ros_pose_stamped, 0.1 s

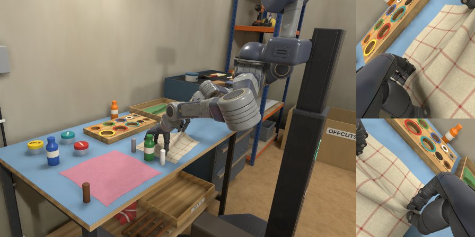R 390 175 49, 0 0 -100, 97 24 0, 3, tips 15 34 123, 21 47 124, 4 56 124, -12 47 122, -28 49 109. L 370 352 15, 1 0 -100, -97 24 -1, 59, tips 15 -9 125, 21 -83 126, 4 -84 125, -12 -81 121, -28 -83 109. Base. Camera -237 1110 501, 54 -78 -33, -81 -59 7
right_pose: {position: {x: 0.3903, y: 0.1746, z: 0.0494}, orientation: {x: -0.616, y: -0.788, z: -0.001, w: 0.003}}
right_gripper: {position: 0.0026}
right_thumb: {thumb_x: 0.0154, thumb_y: 0.0339, thumb_z: 0.1229}
right_index: {index_x: 0.0206, index_y: 0.0473, index_z: 0.1244}
right_middle: {middle_x: 0.0038, middle_y: 0.0555, middle_z: 0.1238}
right_ring: {ring_x: -0.0124, ring_y: 0.0471, ring_z: 0.1218}
right_little: {little_x: -0.0279, little_y: 0.0493, little_z: 0.1093}
left_pose: {position: {x: 0.3696, y: 0.3520, z: 0.0150}, orientation: {x: -0.615, y: 0.789, z: -0.001, w: 0.005}}
left_gripper: {position: 0.0593}
left_thumb: {thumb_x: 0.0148, thumb_y: -0.0094, thumb_z: 0.1248}
left_index: {index_x: 0.0209, index_y: -0.0835, index_z: 0.1257}
left_middle: {middle_x: 0.0037, middle_y: -0.0838, middle_z: 0.1252}
left_ring: {ring_x: -0.0123, ring_y: -0.0813, ring_z: 0.1213}
left_little: {little_x: -0.0279, little_y: -0.0827, little_z: 0.1094}
base: {forward: 0.0000, left: 0.0000, turn_left: 0.000}

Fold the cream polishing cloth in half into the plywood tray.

right_pose: {position: {x: 0.3905, y: 0.1747, z: 0.0494}, orientation: {x: -0.616, y: -0.788, z: 0.000, w: 0.003}}
right_gripper: {position: 0.0000}
right_thumb: {thumb_x: 0.0164, thumb_y: 0.0434, thumb_z: 0.1200}
right_index: {index_x: 0.0198, index_y: 0.0394, index_z: 0.1209}
right_middle: {middle_x: 0.0039, middle_y: 0.0555, middle_z: 0.1243}
right_ring: {ring_x: -0.0123, ring_y: 0.0476, ring_z: 0.1216}
right_little: {little_x: -0.0278, little_y: 0.0499, little_z: 0.1093}
left_pose: {position: {x: 0.3695, y: 0.3527, z: 0.0133}, orientation: {x: -0.615, y: 0.789, z: -0.001, w: 0.005}}
left_gripper: {position: 0.0391}
left_thumb: {thumb_x: 0.0158, thumb_y: -0.0249, thumb_z: 0.1233}
left_index: {index_x: 0.0209, index_y: -0.0764, index_z: 0.1252}
left_middle: {middle_x: 0.0037, middle_y: -0.0793, middle_z: 0.1247}
left_ring: {ring_x: -0.0123, ring_y: -0.0785, ring_z: 0.1213}
left_little: {little_x: -0.0280, little_y: -0.0806, little_z: 0.1094}
base: {forward: 0.0000, left: -0.0001, turn_left: 0.000}
